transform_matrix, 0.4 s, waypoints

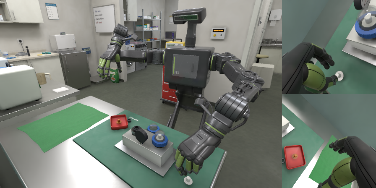R 493 -256 1079, 0 0 -100, 100 0 0, 96, tips 15 -12 123, 21 106 124, 4 106 125, -13 107 122, -28 104 102. L 702 209 891, 0 1 -100, -79 61 1, 22, tips 15 -28 125, 24 -65 125, 7 -65 126, -10 -40 66, -22 -39 59. Camera 1070 269 1289, -78 -48 -39, -52 85 -2
right matrix: 0.000 1.000 -0.002 0.493 1.000 0.000 0.001 -0.256 0.001 -0.002 -1.000 1.079; gripper: 0.096; thumb: 0.015 -0.012 0.123; index: 0.021 0.106 0.124; middle: 0.004 0.106 0.125; ring: -0.013 0.107 0.122; little: -0.028 0.104 0.102
left matrix: -0.613 -0.790 -0.002 0.702 -0.790 0.613 0.008 0.209 -0.005 0.006 -1.000 0.891; gripper: 0.022; thumb: 0.015 -0.028 0.125; index: 0.024 -0.065 0.125; middle: 0.007 -0.065 0.126; ring: -0.010 -0.040 0.066; little: -0.022 -0.039 0.059

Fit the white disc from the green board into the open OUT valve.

right matrix: 0.000 1.000 -0.001 0.493 1.000 0.000 0.000 -0.255 0.000 -0.001 -1.000 1.079
left matrix: -0.613 -0.790 -0.006 0.702 -0.790 0.613 -0.004 0.212 0.007 0.002 -1.000 0.854; index: 0.023 -0.065 0.125; ring: -0.010 -0.041 0.066
